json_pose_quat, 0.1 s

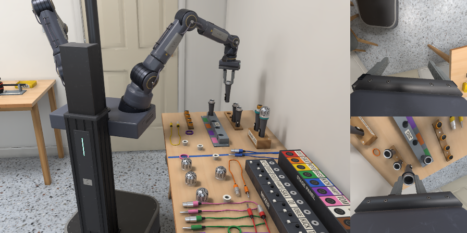R 400 -575 249, 0 0 -100, 14 99 0, 31. L 337 427 288, 0 0 -100, 0 100 0, 110. Base. Camera -1307 -731 734, 89 24 -38, 27 -96 0
{"right": {"position": [0.400, -0.575, 0.249], "rotation": [0.000, 0.072, 0.997, 0.000], "gripper": 0.031}, "left": {"position": [0.337, 0.427, 0.288], "rotation": [0.001, 0.000, -1.000, 0.000], "gripper": 0.110}, "base": [0.000, 0.000, 0.000]}

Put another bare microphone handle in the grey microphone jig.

{"right": {"position": [0.357, -0.548, 0.225], "rotation": [0.000, 0.138, 0.990, 0.000], "gripper": 0.020}, "left": {"rotation": [0.000, 0.000, -1.000, 0.000]}}
